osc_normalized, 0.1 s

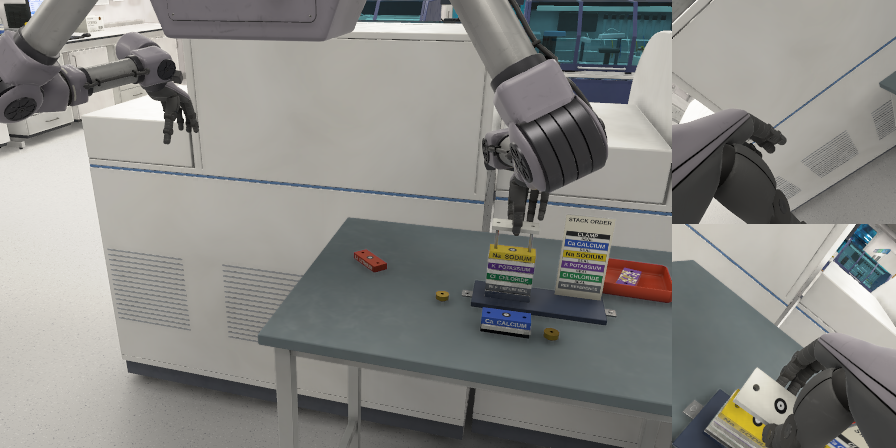R 317 -386 174, 0 2 -100, 100 3 0, 38, tips 15 20 124, 23 73 125, 5 73 126, -13 73 122, -32 66 110. L 397 395 289, 0 0 -100, -100 0 0, 96, tips 15 12 123, 26 -105 124, 5 -106 125, -16 -106 122, -40 -102 103. Base. Camera -837 -344 628, 89 26 -38, 27 -96 -1

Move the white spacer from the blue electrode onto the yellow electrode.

[0.000, 0.000, 0.000, 0.000, 0.000, 0.000, 0.52, -0.001, -0.011, 0.006, 0.000, 0.007, 0.001, 0.000, 0.000, 0.000, 0.000, 0.000, 0.000, 0.000, 0.000, 0.000, 0.000, 0.000, 0.000, 0.000, 0.000, 0.000, -1.00, 0.000, 0.000, 0.000, 0.000, 0.000, 0.000, 0.000, 0.000, 0.000, 0.000, 0.000, 0.000, 0.000, 0.000, 0.000, 0.000, 0.000, 0.000]
